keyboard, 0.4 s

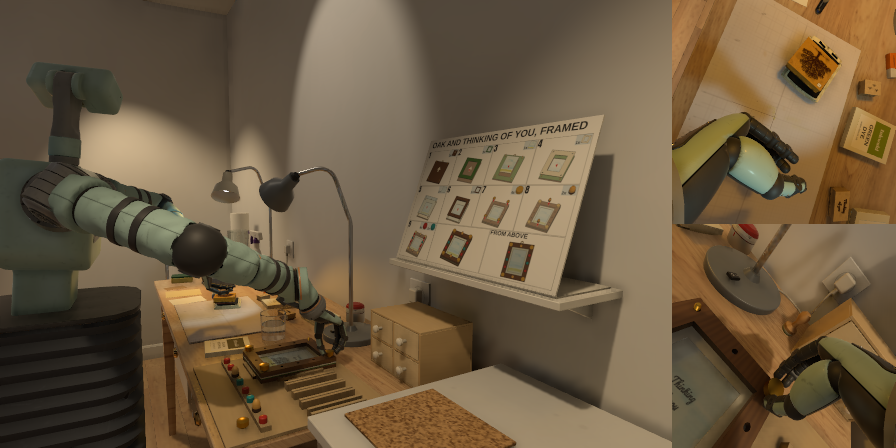R -18 396 996, 0 100 0, 84 1 54, 20, tips 12 22 104, 18 55 105, 4 55 105. L -357 332 1386, 88 42 23, 47 -85 -24, 13, tips 10 -16 105, 17 -43 105, 3 -42 105. Base. Camera 445, 0 9 100, 100 1 0

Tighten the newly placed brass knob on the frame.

R> f1 x18 thumb 1 12 -4 index 0 -9 -3 middle 0 -4 -1 L> x1
